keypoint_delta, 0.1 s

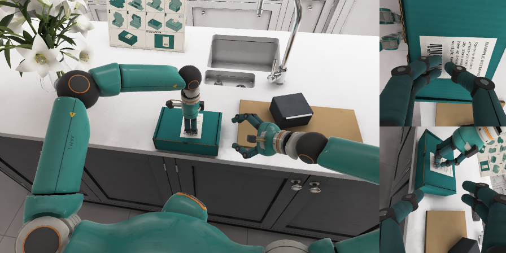R 115 628 443, -60 55 58, 10 -67 74, 59, tips 0 -39 146, 12 38 147, -12 38 147. L -24 733 553, 0 100 0, 14 0 99, 4, tips 0 11 146, 12 -10 147, -12 -10 146. Base. Camera 824, -4 80 60, 100 5 0

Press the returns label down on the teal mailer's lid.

R500501501500502496501496503t500499500i500500500m500501500 L500506500499500495501500504t500499500i500500500m500499501
